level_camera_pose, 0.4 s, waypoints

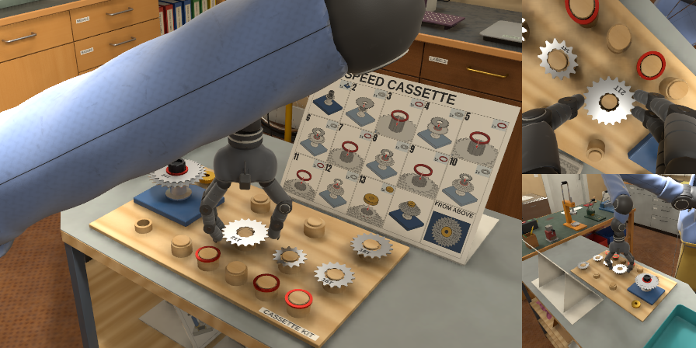R -23 642 939, 0 100 0, -100 0 5, 81, tips 0 -53 177, 15 51 178, -15 51 178. Base. Camera 691, 0 49 87, 100 -1 0
R494660485500600500400500505081t500500500i500500500m500500500 B500500500

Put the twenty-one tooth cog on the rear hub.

R489647490500600502400500505066t500505500i500497500m500494500
